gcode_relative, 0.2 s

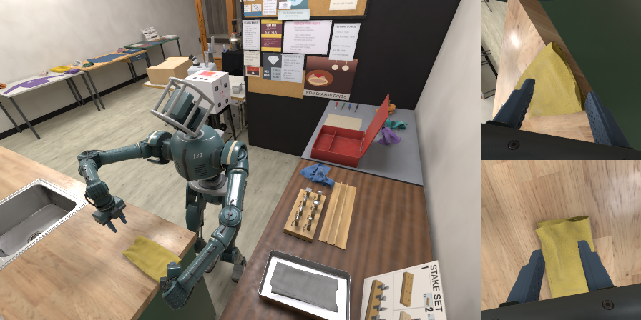R 458 -179 220, 0 0 -100, -99 14 0, 40. L 535 111 123, -50 -56 -66, 70 19 -69, 60. Base. Camera 847 568 1005, -74 -30 -61, -33 94 -7

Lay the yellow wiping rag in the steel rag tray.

T2 G91 G1 X-3.3 Y5.5 Z-0.7 A-2.9 B5.0 C5.1 S60.1
